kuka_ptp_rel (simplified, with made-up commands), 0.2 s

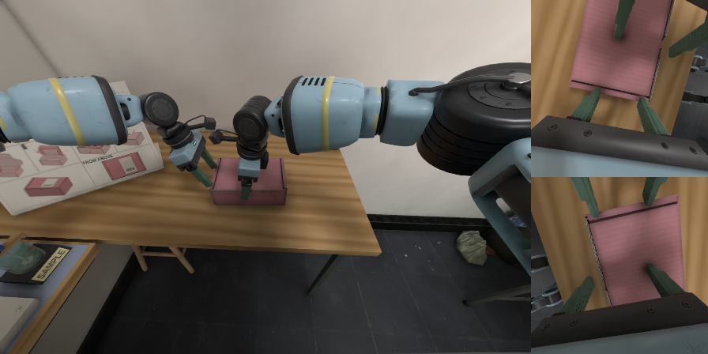R joints 135 5 -109 78 104 -64 -21, 565 51 83, 12 18 -98, 99 -1 12, 92. L joints 139 34 -118 83 124 -61 -54, 593 158 87, 0 -35 -94, -100 0 0, 65. Torso joints 335. Base. Head -1 46. Camera 216 -1 457, 70 -1 -72, -1 -100 0

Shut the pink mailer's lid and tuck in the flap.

R: PTP_REL {A1 -0.30, A2 -0.09, A3 -0.11, A4 -0.11, A5 -0.20, A6 0.18, A7 0.01}
R: GRIP(92.2)
L: PTP_REL {A1 -0.07, A2 -0.05, A3 0.02, A4 -0.16, A5 0.04, A6 -0.04, A7 -0.10}
L: GRIP(65.8)
